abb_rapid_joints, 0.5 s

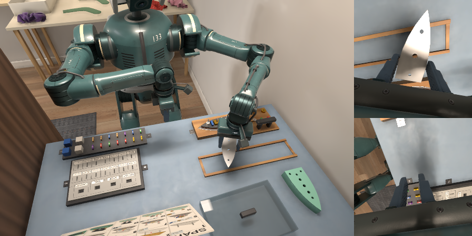R joints 97 10 -86 102 -81 93 3, 361 39 152, -1 0 -100, 100 0 -1, 23. L joints 90 45 -89 88 90 -91 19, 518 247 100, 1 0 -100, -40 -92 0, 55. Torso joints 375. Base. Camera 900 -44 743, -65 15 -74, 23 97 0
T_ROB_R: MoveAbsJ [97.3,9.7,-86.5,101.9,-81.4,93.0,2.6], vmax, fine, tool0;
T_ROB_R: g_MoveTo 22.7;
T_ROB_L: MoveAbsJ [90.4,45.4,-89.0,87.9,90.1,-90.8,18.7], vmax, fine, tool0;
T_ROB_L: g_MoveTo 55.3;
Set_torso [374.7];
Set_base [0.0,0.0,0.0];

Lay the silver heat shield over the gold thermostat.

T_ROB_L: MoveAbsJ [90.8,54.8,-89.6,102.7,90.5,-90.3,2.9], vmax, fine, tool0;
T_ROB_L: g_MoveTo 48.6;
Set_base [-0.1,0.2,0.0];
